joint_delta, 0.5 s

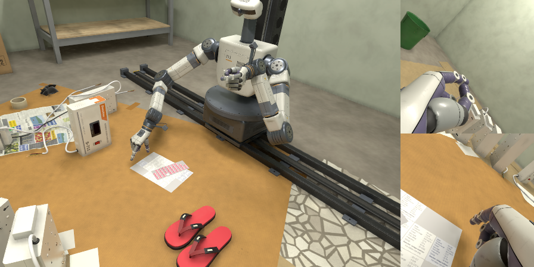R joints 45 35 -68 79 21 -44 53, 651 -181 55, 12 1 -99, 99 11 13, 72, tips 15 -12 123, 15 106 124, 6 44 74, -10 40 66, -21 39 60. L joints 43 31 -15 141 9 -89 119, 539 197 589, 81 -58 -7, -58 -81 -4, 0, tips 33 -78 95, 29 -110 122, 5 -40 64, -10 -38 59, -22 -38 55. Torso joints 16. Base. Camera 1329 776 962, -65 -53 -55, -67 74 7

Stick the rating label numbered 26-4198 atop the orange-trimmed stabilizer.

R512489490471534503478479t500514501i500483499m500500501r500500500l501500500 L500500500500501500500500t500500499i500500500m500501500r500500500l500500500 B500500500
